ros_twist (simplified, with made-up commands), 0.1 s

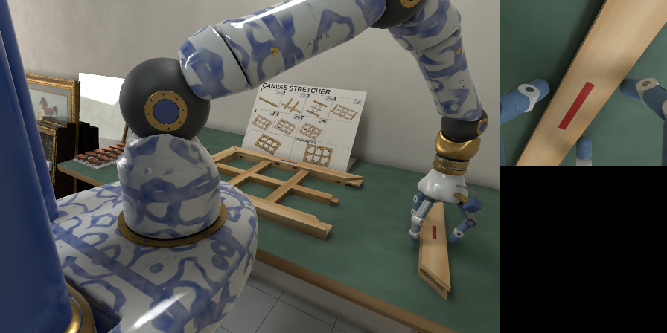R 489 -351 26, -1 0 -100, -5 100 1, 81, tips 0 -47 147, 43 25 147, -43 25 147. Base. Camera -214 -298 404, 79 48 -38, 53 -85 3

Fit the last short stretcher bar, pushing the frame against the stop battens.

twist: {linear: {x: 0.000, y: 0.000, z: 0.000}, angular: {x: 0.00, y: 0.00, z: 0.00}}
gripper: {position: 0.068}
thumb: {thumb_x: 0.000, thumb_y: 0.168, thumb_z: 0.010}
index: {index_x: -0.047, index_y: -0.032, index_z: 0.000}
middle: {middle_x: 0.047, middle_y: -0.028, middle_z: 0.000}
cmd_vel: {linear: {x: 0.000, y: 0.000}, angular: {z: 0.00}}
